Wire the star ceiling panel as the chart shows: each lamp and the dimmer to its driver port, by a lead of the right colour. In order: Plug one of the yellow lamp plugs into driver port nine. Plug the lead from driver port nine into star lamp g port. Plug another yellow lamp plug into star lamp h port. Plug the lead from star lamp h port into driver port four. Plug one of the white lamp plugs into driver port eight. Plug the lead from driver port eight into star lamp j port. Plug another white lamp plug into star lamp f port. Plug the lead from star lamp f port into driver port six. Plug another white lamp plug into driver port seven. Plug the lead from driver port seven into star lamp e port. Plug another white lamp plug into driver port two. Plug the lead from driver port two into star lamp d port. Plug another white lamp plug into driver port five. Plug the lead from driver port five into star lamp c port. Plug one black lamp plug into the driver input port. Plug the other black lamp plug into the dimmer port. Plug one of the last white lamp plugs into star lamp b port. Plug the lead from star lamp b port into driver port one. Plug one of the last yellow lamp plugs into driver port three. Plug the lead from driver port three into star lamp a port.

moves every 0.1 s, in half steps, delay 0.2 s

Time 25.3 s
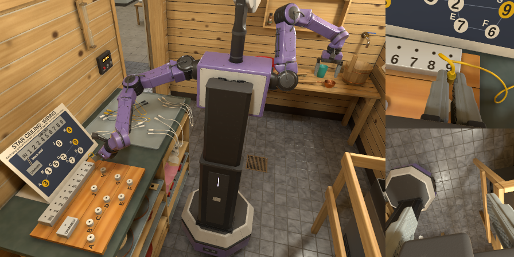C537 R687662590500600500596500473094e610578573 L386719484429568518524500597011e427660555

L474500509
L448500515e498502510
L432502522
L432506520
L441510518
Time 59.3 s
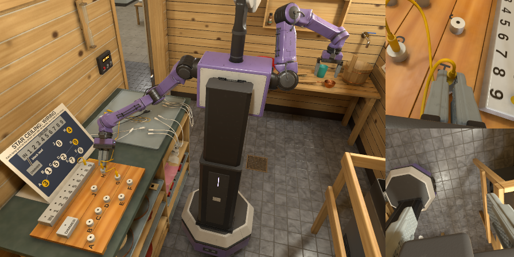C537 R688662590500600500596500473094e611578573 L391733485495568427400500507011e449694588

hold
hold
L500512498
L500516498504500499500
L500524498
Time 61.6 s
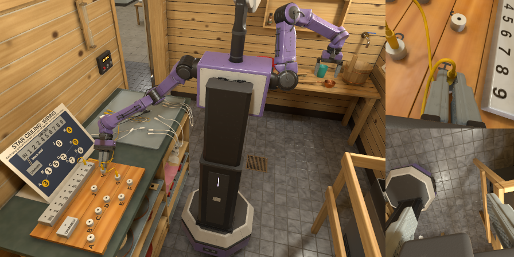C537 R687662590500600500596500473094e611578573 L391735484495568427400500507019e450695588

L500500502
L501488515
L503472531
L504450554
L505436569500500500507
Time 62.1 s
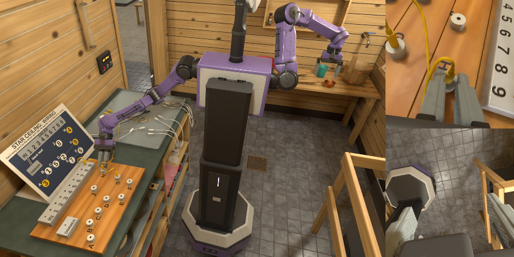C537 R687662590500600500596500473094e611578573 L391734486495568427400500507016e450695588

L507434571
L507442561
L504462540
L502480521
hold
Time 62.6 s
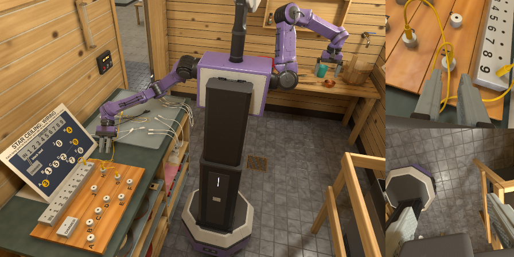C537 R687662590500600500596500473094e611578573 L393721499494568427400500508023e452691601

hold
hold
hold
L500482508502500500500
L500462520506500501500
L498440549514498501500
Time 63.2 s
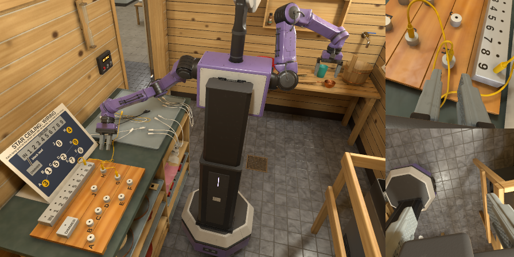C537 R687662590500600500596500473094e611578573 L393720500495568427400500508023e452690602

L497432577524498501500
L494456611534496503500
L493490634542496503500e506458555
L491510652547494502500
L491510660549494501500
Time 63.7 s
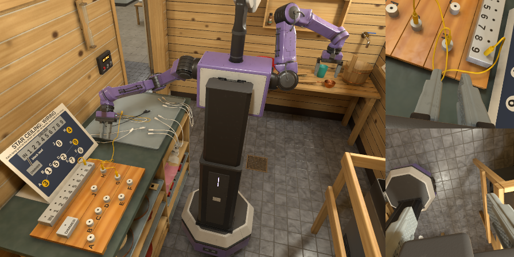C537 R687662590500600500596500473094e611578573 L392710514494577437400497506023e450684609

L491504664551494501500
L492500666551494501500
L492500666551494501500
L492500666551494501500
L492500668551494499500e520458537
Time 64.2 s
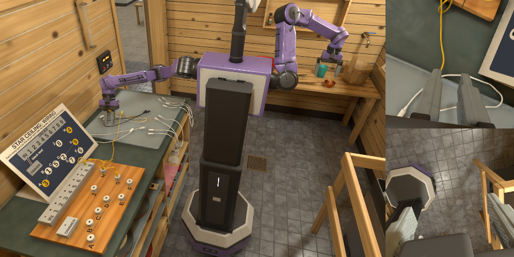C537 R687662590500600500596500473094e610578573 L390712550494595469400494501023e455673622

L490502668551494499500
L489504670551494499500
L492510668551492499500
L493524664549494499500
L492542658548494498500
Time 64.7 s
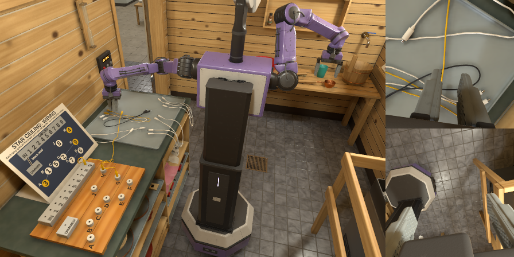C537 R687662590500600500596500473094e610578573 L388712584495600503400495494023e460665629

L493568644546494498500e521512507
L495584626540496496500e518524500
L498584594529496496500
L499572561519498498500
L499546531510498500500
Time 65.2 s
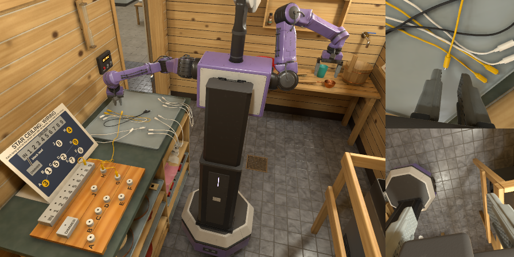C537 R687662590500600500596500473094e611578573 L386725612496595531401499490023e464667631

hold
L501508504
hold
hold
hold
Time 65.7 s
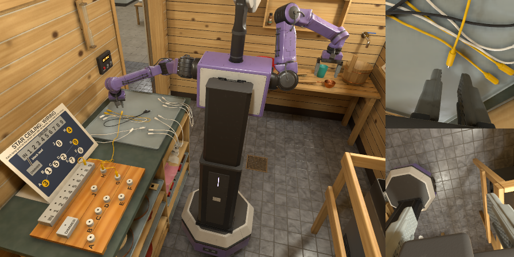C537 R687662590500600500596500473094e611578573 L386731615496593536401500489023e464669630

L499516504514502501495
L500530508526504502500
L500538510536504502500
L498534510540504503500
L497530512540502505500
L500526510536502504500
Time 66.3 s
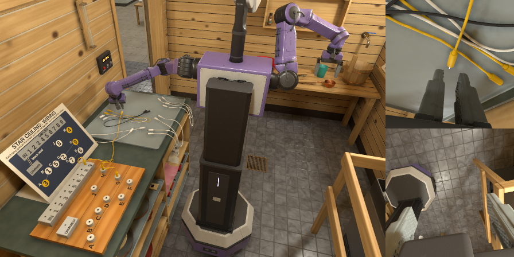C537 R687662590500600500596500473094e611578573 L386735617496589546400500491018e461668629

L500528510530502504500
L501532506522502503500
L499532504
L500528500
L500518500502500500500
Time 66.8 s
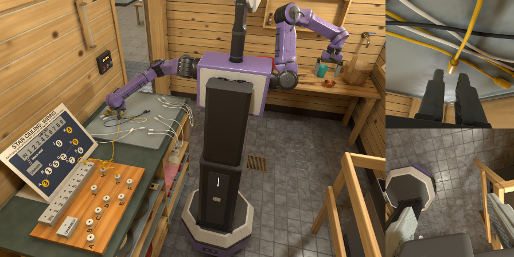C537 R687662590500600500596500473094e611578573 L386742619495574567400500493018e453668623

hold
hold
L502504500498500500481
hold
hold
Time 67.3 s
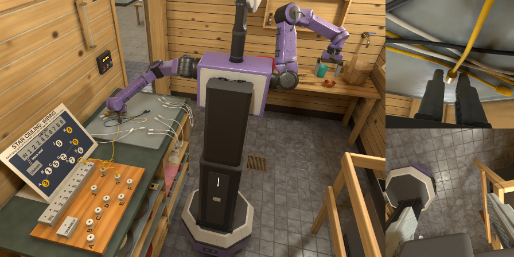C537 R688662590500600500596500473094e611578573 L386744619494573569400499493017e453669622

L502504500
hold
hold
L502486500
L502466500
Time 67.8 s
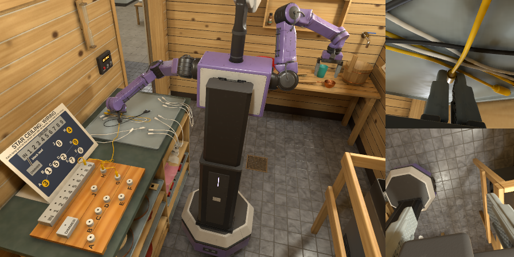C537 R688662590500600500596500473094e611578573 L386744619494573568400499492010e453669623

L502430502
L502400500e517478524
L502378500e517474524
L502376500
L500394502
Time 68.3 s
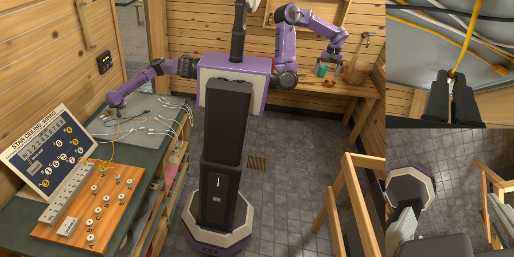C537 R687662590500600500596500473094e610578573 L386730619494574567400499492010e456666627

L500420502
L498452502
L498476500
hold
hold
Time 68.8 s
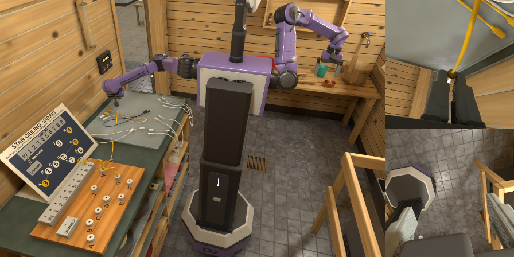C537 R687662590500600500596500473094e611578573 L386715619495573568400500493010e457662629

hold
hold
B496500500
B484500503
B468500506
B455500508
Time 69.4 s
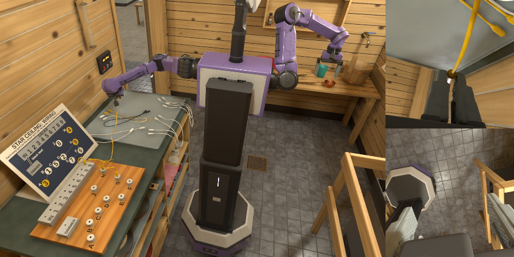C537 R687662589500600500596500473094e610578570 L386714618495574568400500493010e456661626

B449500509
B450499510
B458499509
L504500509500500500500 B472500505
hold
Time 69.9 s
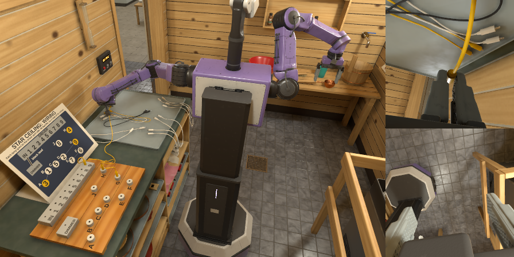C537 R680661570500600501597500476094e604578552 L377714591493573568401500490010e448661604

hold
hold
hold
hold
L497500493
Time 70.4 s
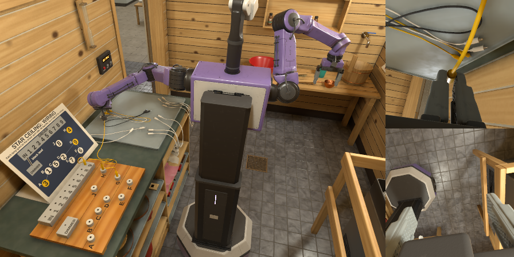C537 R678662567500600500597500477094e602578546 L376714584492573568401500489010e446661596

hold
hold
hold
hold
hold
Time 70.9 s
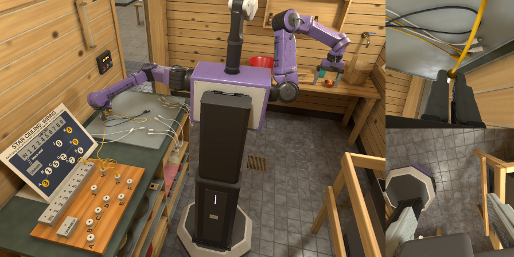C537 R678662566500600500597500477094e602578546 L376714584492573568401500489010e446661596

hold
hold
hold
L500490482496504507500
L499482457492508517500
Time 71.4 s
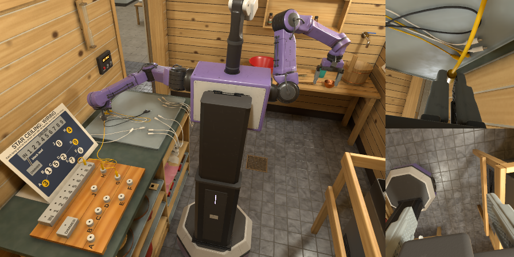C537 R678662566500600500597500477094e602578546 L376714584492573568401500489010e446661596

L499482412483518531500
L501488375476526544500
L500494349468532552500
L501498338465536556500e457502462
L500500334461536555500e453502455
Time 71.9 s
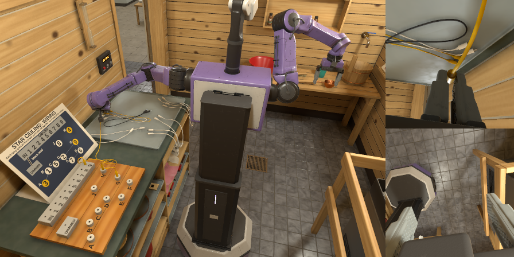C537 R678662566500600500597500477094e602578546 L375712569485577562402481500010e441659594

L500500332459538555500
L500498332455538554500
L502494334454538551500
L502468343455536545500
L502440353458534542500
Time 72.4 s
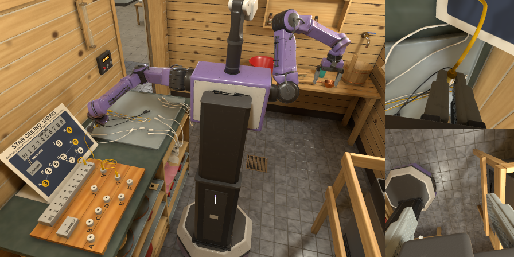C537 R678662566500600500597500477094e602578546 L375712539469582548418452530010e433659585

L499428356456534540500
L500436352455534539500
L501460345451534538500
L501482338446536539500
L500500334442536539500
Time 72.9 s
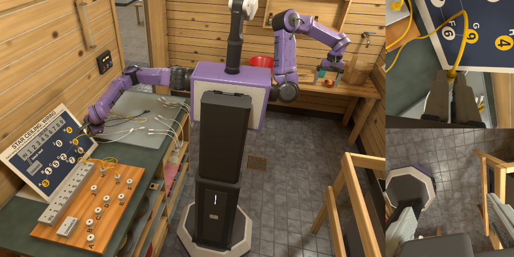C537 R678662566500600500597500477094e602578546 L375702508454583532447445564010e422653571

L500514334441536536500
L500536342442532532500
L500558351444530531500
L501572357445526527500
L501576363447524525500
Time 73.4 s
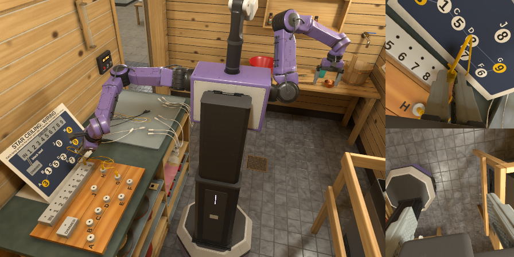C537 R678662566500600500597500477094e602578546 L375702474438577515480466592010e415642548

L502570390457518519500
L501560422468512514500
L501540459
L499522485491502502500
hold
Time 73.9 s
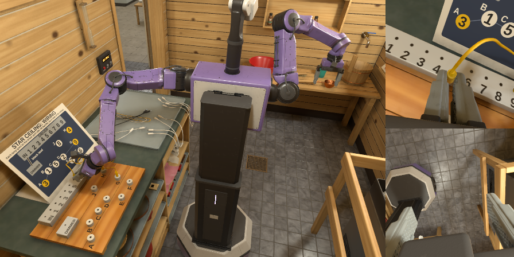C537 R678662565500600500597500477094e602578546 L376717448427569502500498600010e417638520

hold
hold
hold
L477508501
L454518502
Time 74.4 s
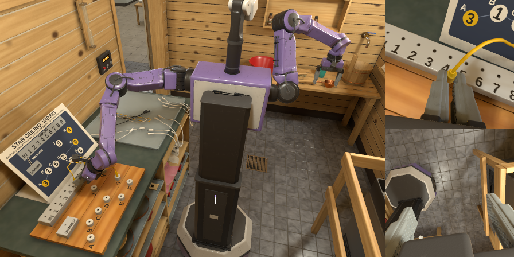C537 R678662566500600500597500477094e602578546 L375719447427568500501500600010e417639519

L438524503
L438526503
L444524502
L454522502
L465520501
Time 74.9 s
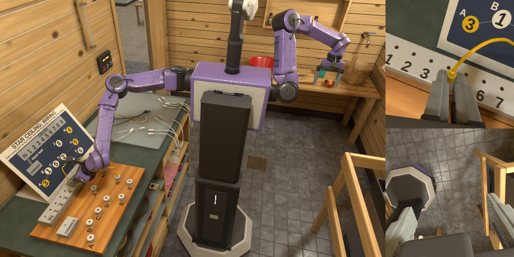C537 R678662566500600500597500477094e602578546 L366723447427569501501500600010e418641517

L475518501
L485518501
L494516501500498498500
L498516502
L500516500
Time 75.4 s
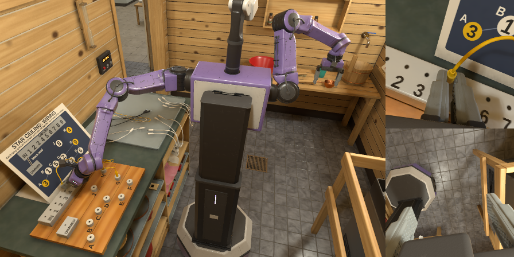C537 R678662566500600500597500477094e602578546 L360727448427568501501500600010e419643515

L500518500
L500516500
L500512500
hold
L498508502
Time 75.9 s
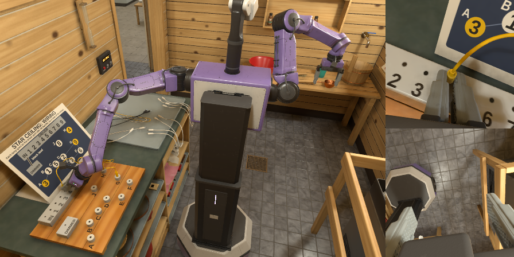C537 R678662566500600500597500477094e602578546 L360729448427568500500500600011e419644514

hold
hold
L498510502499502496500
L498516502
L496524501
L496528501501500496500
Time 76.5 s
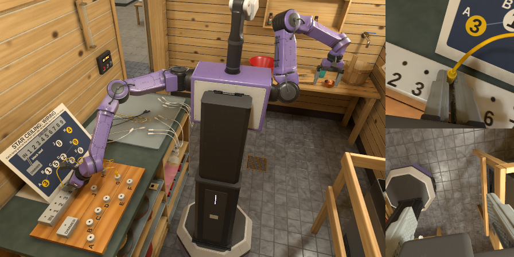C537 R678662566500600500597500477094e602578546 L360730448428569500500500600010e419644514

hold
hold
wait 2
L498510502
L498504502500500498500
L500498502
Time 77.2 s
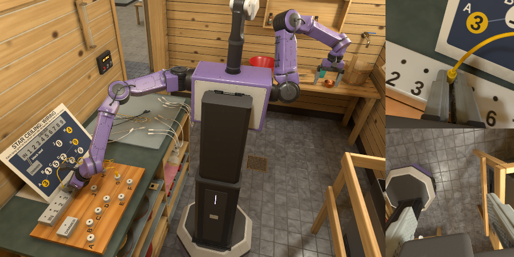C537 R679662566500600500597500477094e602578546 L360732448428569500501500600010e420645512

L500496502500500500500
hold
hold
hold
hold
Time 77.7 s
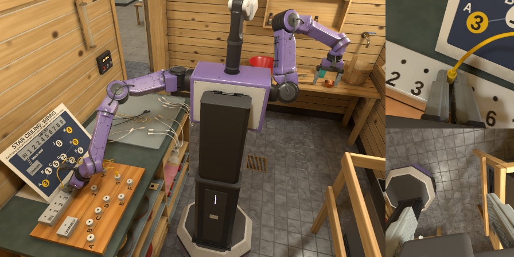C537 R678662566500600500597500477094e602578546 L360731448428570500500500600010e419645513

L500498500
L500500500502500502510
L500502500502500502506
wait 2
L502498500
L514486501
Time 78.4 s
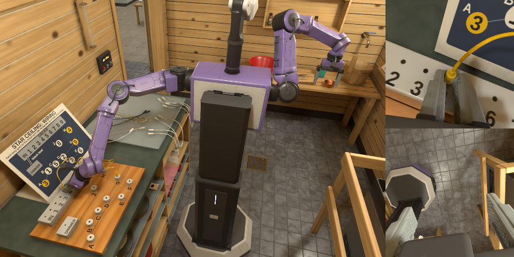C537 R678662566500600500597500477094e602578546 L360732448428569501501500600016e420645513

L531470501
L553450499
L568436499500500500507
L570432499
L564440500
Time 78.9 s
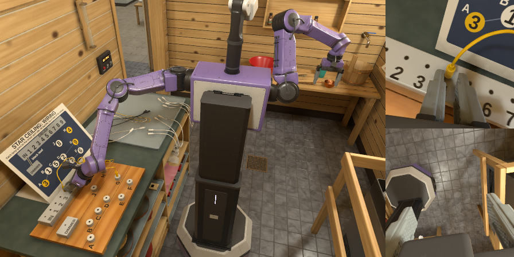C537 R678662566500600500597500477094e602578546 L365726448427569500500500600016e418642517

L541460499500500500500
hold
L506494499
L502498500
hold
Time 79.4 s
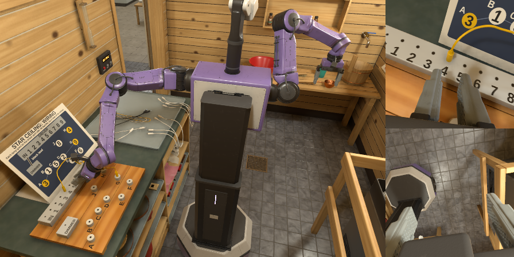C537 R678662566500600500597500477094e602578546 L375717448427569500500500600023e417639521

hold
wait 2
L498482508502498500500
L497460522508496502500
L494430554517488506500
L491414586527482508500
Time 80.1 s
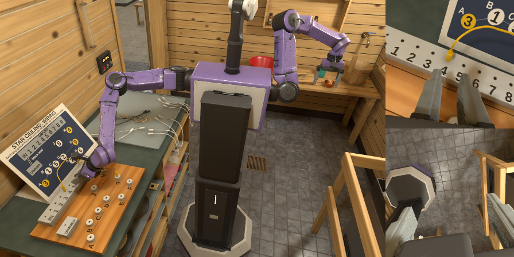C537 R678662566500600500597500477094e602578546 L375716448427569500500499600023e417639522

L489420616537476510500
L488440639543472511500
L487464651549470511500
L488480659553468512500
L491492662555468510500
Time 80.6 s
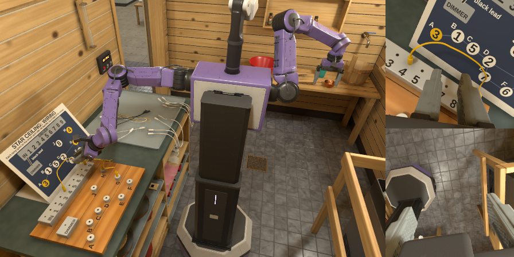C537 R678662566500600500597500477094e602578546 L373701468423564503485478596023e414641544

L496498665558468509500
L503508664558470507500
L506520661556470504500
L508548649553474501500e582490612
L512570640549474501500e571468587
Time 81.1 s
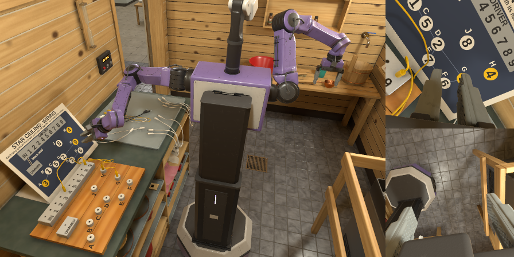C537 R678662566500600500597500477094e602578546 L372701504418557508465440572023e429656581

L521566638548474496500e572448581
L527546645551472493500e581430579
Re502498498 L536522651552470489500e590408575
L546508655552468487500e597388562
L554500653551468483500e598372546
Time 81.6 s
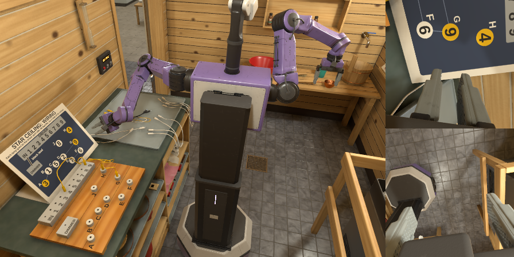C537 R678662566500600500597500477094e602578546 L376712534418556512452421539023e445645599

L561498651551466481500e598360528
L569498644550466476500e593358506
L575500641547464473500e587360486
L582500639545464471500e580366471
L589498636542464468500e575376457
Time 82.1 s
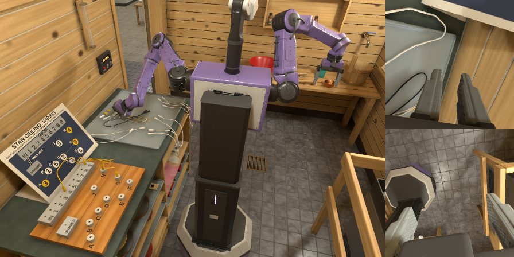C537 R678662566500600500597500477094e602578546 L389712565423563514436423496023e465617605

L598500634540462466500e570392450
L602500631536462465500e566408449
L607500626533460462500e566426453
L610500624531460462500
L615500621529458459500
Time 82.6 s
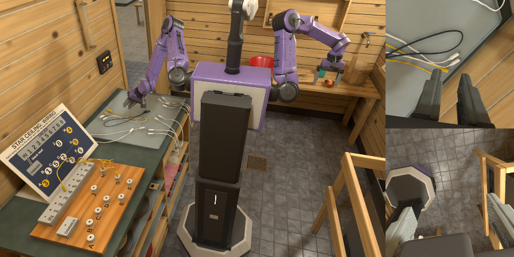C537 R678662566500600500597500477094e602578546 L408712592435575513428445458023e481596596

L617502620527458459500
L621508619524456456500
L622516615520456457500
L623532613518456457500
L620548606515458458500
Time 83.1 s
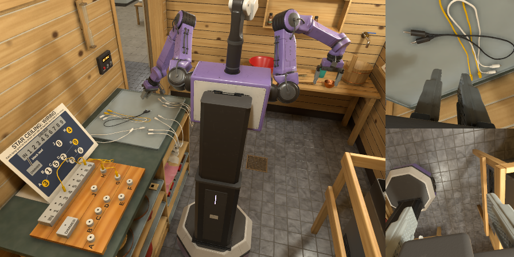C537 R678662566500600500597500477094e602578546 L430712614452587512433473431023e493591592

L612572598511460461500
L600588587508462465500
L576588566506472473500
L550574544504480482500
L524548522502490490500
